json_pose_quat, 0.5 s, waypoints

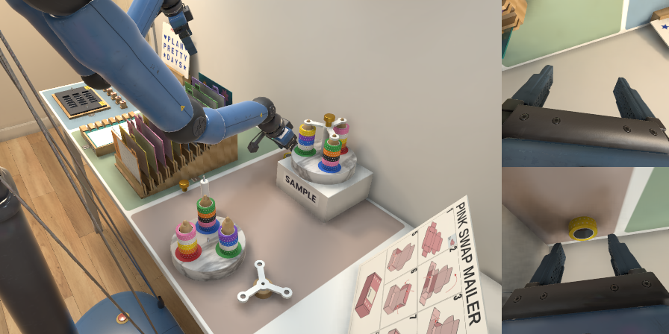R 686 -59 904, 59 2 -81, -4 100 0, 67. L 574 349 1166, 44 11 -89, 36 89 29, 94. Base. Camera -50 -795 1573, 50 64 -58, 79 -61 1
{"right": {"position": [0.686, -0.059, 0.904], "rotation": [0.308, -0.018, 0.951, 0.007], "gripper": 0.067}, "left": {"position": [0.574, 0.349, 1.166], "rotation": [0.207, 0.210, 0.950, 0.105], "gripper": 0.094}, "base": [0.000, 0.000, 0.000]}

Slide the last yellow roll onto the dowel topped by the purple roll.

{"right": {"position": [0.685, -0.059, 0.883], "gripper": 0.056}}
